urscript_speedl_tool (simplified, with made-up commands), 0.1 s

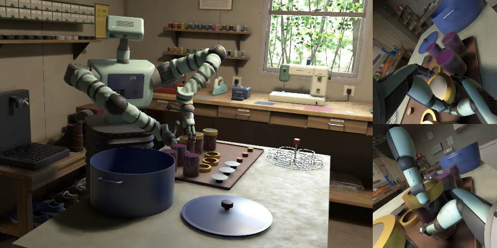R 37 527 1722, 89 34 -29, -31 1 -95, 56, tips 13 4 105, 20 72 105, 5 73 105. L 28 465 1726, 1 100 0, -35 0 94, 66, tips 12 0 105, 20 -79 107, 5 -78 105. Base. Camera 571, 1 23 97, 100 -5 0

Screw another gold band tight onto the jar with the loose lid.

right: speedl(in_tool([0.000, 0.000, 0.000, 0.00, 0.00, 0.00]), a=5)
right: rq_move(124)
right: set_thumb([0.000, 0.000, 0.000])
right: set_index([0.000, 0.000, 0.000])
right: set_middle([0.000, 0.000, 0.000])
left: speedl(in_tool([0.000, 0.000, 0.000, 0.07, 0.04, 1.05]), a=5)
left: rq_move(86)
left: set_thumb([0.000, 0.070, -0.010])
left: set_index([0.008, -0.022, 0.000])
left: set_middle([0.008, -0.042, 0.000])
set_base([0.000, 0.000, 0.00])
